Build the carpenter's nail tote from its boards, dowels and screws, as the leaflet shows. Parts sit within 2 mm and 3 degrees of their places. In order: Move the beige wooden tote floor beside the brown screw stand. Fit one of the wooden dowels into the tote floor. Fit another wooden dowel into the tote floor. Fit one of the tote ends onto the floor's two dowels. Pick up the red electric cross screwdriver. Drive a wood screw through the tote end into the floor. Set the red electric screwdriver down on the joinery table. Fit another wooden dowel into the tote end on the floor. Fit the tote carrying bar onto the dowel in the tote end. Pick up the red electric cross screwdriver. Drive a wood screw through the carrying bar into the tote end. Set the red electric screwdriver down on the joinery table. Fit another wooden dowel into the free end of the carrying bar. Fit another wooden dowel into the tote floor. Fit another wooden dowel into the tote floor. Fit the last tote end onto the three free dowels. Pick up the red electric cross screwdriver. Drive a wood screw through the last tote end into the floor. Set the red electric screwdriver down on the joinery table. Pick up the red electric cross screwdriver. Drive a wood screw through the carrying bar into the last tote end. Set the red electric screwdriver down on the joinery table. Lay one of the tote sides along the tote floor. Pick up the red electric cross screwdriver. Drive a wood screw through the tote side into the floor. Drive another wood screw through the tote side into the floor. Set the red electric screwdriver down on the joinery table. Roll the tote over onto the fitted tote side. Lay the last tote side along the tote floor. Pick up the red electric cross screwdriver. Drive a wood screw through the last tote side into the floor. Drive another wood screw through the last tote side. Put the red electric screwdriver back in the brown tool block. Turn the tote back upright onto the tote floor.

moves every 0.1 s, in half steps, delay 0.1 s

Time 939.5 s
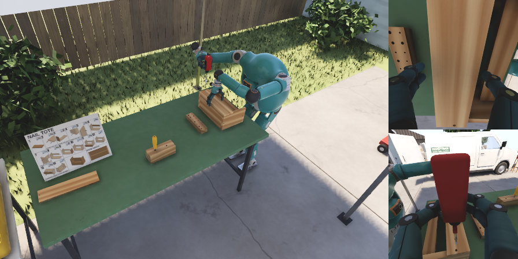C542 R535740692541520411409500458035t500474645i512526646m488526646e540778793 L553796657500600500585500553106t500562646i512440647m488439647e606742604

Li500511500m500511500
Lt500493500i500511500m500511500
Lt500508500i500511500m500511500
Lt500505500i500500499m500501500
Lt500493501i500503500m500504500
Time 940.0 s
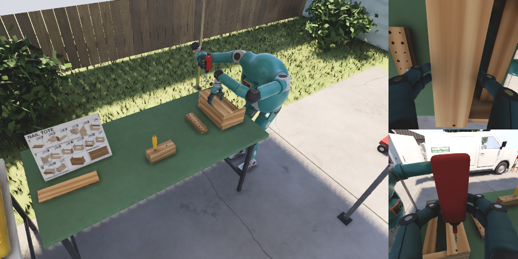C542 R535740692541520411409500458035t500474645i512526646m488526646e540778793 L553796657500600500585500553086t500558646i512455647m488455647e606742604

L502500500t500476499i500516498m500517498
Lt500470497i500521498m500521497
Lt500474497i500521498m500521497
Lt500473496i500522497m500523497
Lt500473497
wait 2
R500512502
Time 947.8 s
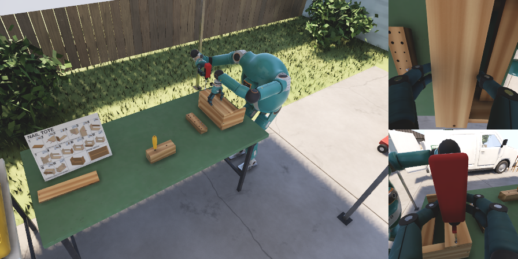C542 R535756693541520411409500458035t500473645i512525646m488526646e546788795 L553796657500600500585500553079t500551645i512455646m488455646e606742604

hold
hold
R500510500
R500512500
R500514500
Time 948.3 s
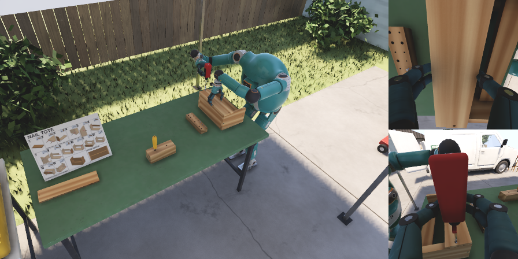C542 R535756693541520411409499458035t500473645i512525646m488526646e546788795 L553796657500600500585500553079t500551645i512455646m488455646e606742604

R498516500
R498518500
R498520500
hold
R500520500t500542477i500468487m500467487
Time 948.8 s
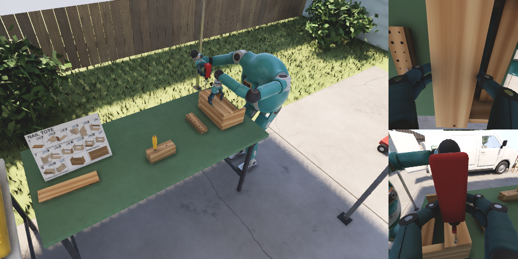C542 R535756693541520411409499458035t500473645i512525646m488526646e546788795 L554796657500600500585500553079t500551645i512455646m488455646e606742604

hold
R498520500
hold
hold
hold
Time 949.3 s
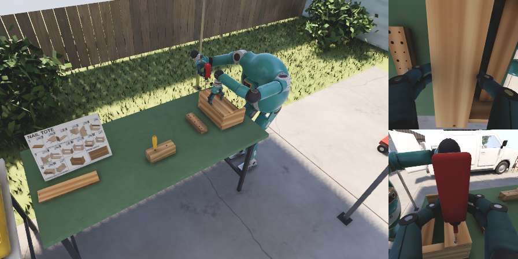C542 R535756693542520411409499458035t500475645i512527647m488527647e546788795 L554796657500600500585500553079t500551645i512455646m488455646e606742604

R498518500
hold
R500518500
hold
R498518500
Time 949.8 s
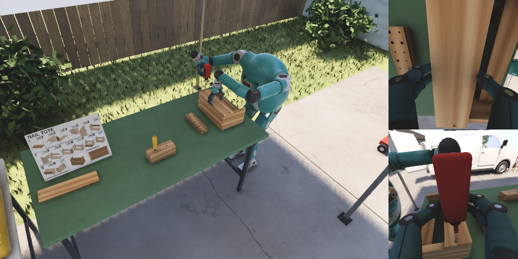C542 R536757693542520411410499457035t500475644i512527647m488527647e547789795 L554796657500600500585500553079t500551645i512455646m488455646e606742604

hold
hold
hold
hold
R498518500
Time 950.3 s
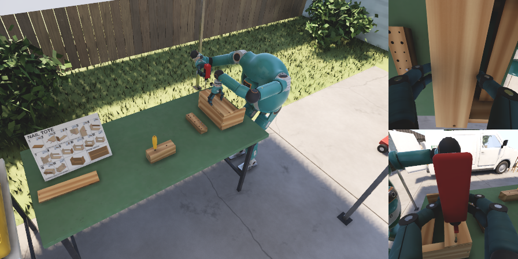C542 R535757693542520411410499457035t500476644i512527647m488528647e547789795 L554796657500600500585500553079t500551645i512455646m488455646e606742604

hold
hold
hold
hold
R500518500504502501500
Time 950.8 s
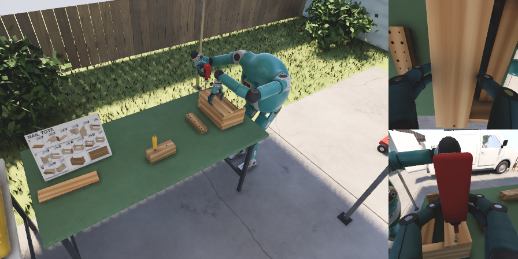C542 R535757693542520411410499457035t500476644i512527647m488528647e547789795 L554796657500600500585500553079t500551645i512455646m488455646e606742604

hold
hold
hold
R498518500
hold
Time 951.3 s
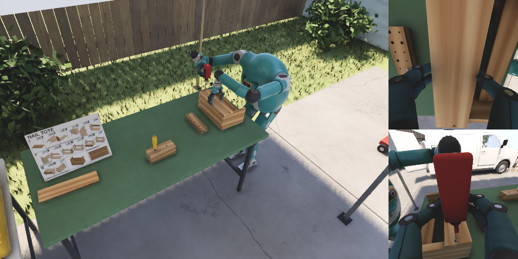C542 R535758693542520411410499457035t500476644i512528647m488528647e547789795 L554796657500600500585500553079t500551645i512455646m488455646e606742604

hold
hold
hold
hold
hold
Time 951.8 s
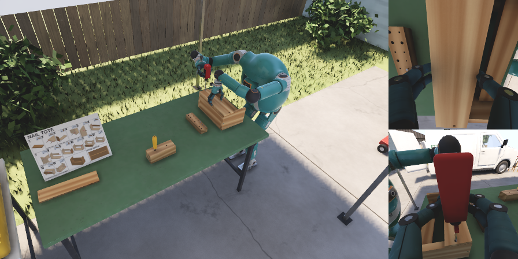C542 R535758693542520411410499457035t500476644i512528647m488528647e547789795 L554796657500600500585500553079t500551645i512455646m488455646e606742604

hold
R498516500
hold
hold
hold
